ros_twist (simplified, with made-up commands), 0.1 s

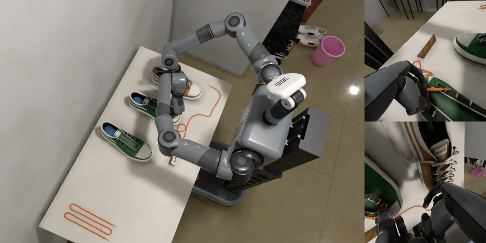R 429 -113 115, -59 69 -43, -18 -62 -76, 4, tips 17 32 108, 25 60 109, 6 44 75, -13 40 67. L 460 -17 68, 41 9 -91, 79 -53 30, 0, tips 17 -40 107, 24 -50 109, 6 -45 64, -14 -42 56. Base. Camera 324 526 1452, 3 -35 -93, -92 -38 11

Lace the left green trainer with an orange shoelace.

right_twist: {linear: {x: 0.000, y: -0.003, z: 0.003}, angular: {x: 0.00, y: 0.00, z: 0.00}}
right_gripper: {position: 0.004}
right_thumb: {thumb_x: 0.000, thumb_y: 0.000, thumb_z: 0.000}
right_index: {index_x: 0.000, index_y: 0.000, index_z: 0.000}
right_middle: {middle_x: 0.000, middle_y: 0.000, middle_z: 0.000}
right_ring: {ring_x: 0.000, ring_y: 0.000, ring_z: 0.000}
left_twist: {linear: {x: 0.016, y: -0.010, z: 0.011}, angular: {x: -0.27, y: 0.43, z: 0.57}}
left_gripper: {position: 0.000}
left_thumb: {thumb_x: 0.000, thumb_y: 0.000, thumb_z: 0.000}
left_index: {index_x: 0.000, index_y: 0.000, index_z: 0.000}
left_middle: {middle_x: 0.000, middle_y: 0.000, middle_z: 0.000}
left_ring: {ring_x: 0.000, ring_y: 0.000, ring_z: 0.000}
cmd_vel: {linear: {x: 0.000, y: 0.000}, angular: {z: 0.00}}
